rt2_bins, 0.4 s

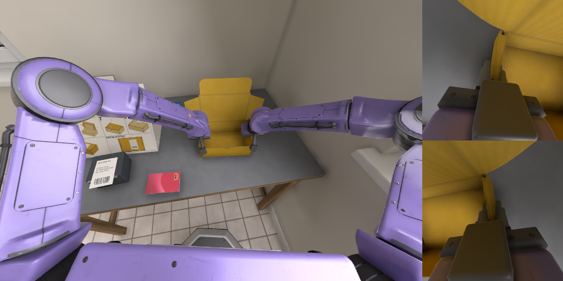R 587 -154 30, 43 5 -90, 10 -100 -1, 16. L 565 73 20, 41 3 -91, 9 -100 1, 13. Base. Camera 122 3 565, 62 2 -78, 4 -100 0

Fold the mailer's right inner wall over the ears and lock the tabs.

0 128 128 122 128 128 128 222 128 128 128 128 128 128 245 128 128 128
